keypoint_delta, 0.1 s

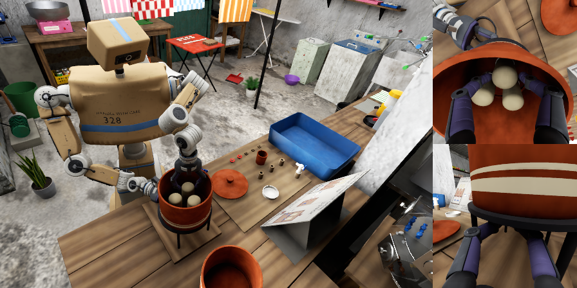R -67 798 554, 89 -12 -43, -43 -1 -90, 0, tips 0 -7 146, 0 7 145. L -47 685 546, 0 100 0, 98 0 19, 48, tips 0 33 146, 0 -32 146. Base. Camera 907, 6 65 76, 100 -9 0

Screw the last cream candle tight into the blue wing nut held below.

R500501500500500500500500500t500527483i500464475 L500500500480500501520500499t500497500i500502500 B500500500
